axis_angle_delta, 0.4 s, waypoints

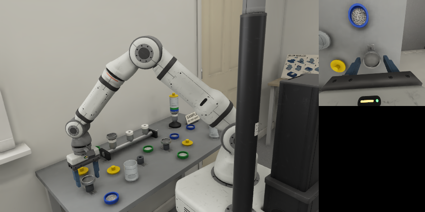R 436 413 53, 0 -1 -100, -14 99 -1, 68. Base. Camera -382 613 585, 78 -54 -30, -58 -81 -6

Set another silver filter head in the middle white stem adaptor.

position: -0.1 -0.1 -0.1; rotation: 0.73 -0.68 0.03 0.1; gripper: 2.8
base: 0.0 0.0 0.0
